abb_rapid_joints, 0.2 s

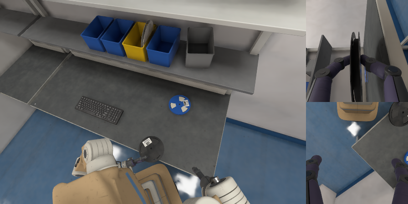R joints 153 -18 -123 70 -55 72 93, 346 6 492, 0 0 -100, 0 100 0, 126, tips 0 -74 146, 0 74 147. L joints -42 8 -24 70 41 62 27, 157 261 63, 100 -8 1, 1 -1 -100, 7, tips 0 11 145, 0 -12 146. Torso joints 436. Camera 258 85 1105, 8 47 -88, 92 -38 -12
T_ROB_R: MoveAbsJ [153.4,-17.7,-123.2,70.3,-55.4,71.8,93.2], vmax, fine, tool0;
T_ROB_R: g_MoveTo 126.1;
T_ROB_R: Set_thumb [0.0,-74.4,146.1];
T_ROB_R: Set_index [0.0,73.6,146.7];
T_ROB_L: MoveAbsJ [-41.9,8.2,-24.0,69.5,41.5,62.5,26.6], vmax, fine, tool0;
T_ROB_L: g_MoveTo 7.0;
T_ROB_L: Set_thumb [0.0,11.1,144.8];
T_ROB_L: Set_index [0.0,-12.4,145.9];
Set_torso [436.5];

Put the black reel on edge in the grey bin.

T_ROB_R: MoveAbsJ [153.4,-17.7,-123.2,70.4,-55.4,71.7,93.2], vmax, fine, tool0;
T_ROB_L: MoveAbsJ [-42.1,14.4,-28.4,81.8,41.5,55.3,24.1], vmax, fine, tool0;
T_ROB_L: g_MoveTo 0.0;
T_ROB_L: Set_thumb [0.0,-16.2,128.7];
T_ROB_L: Set_index [0.0,27.6,118.5];
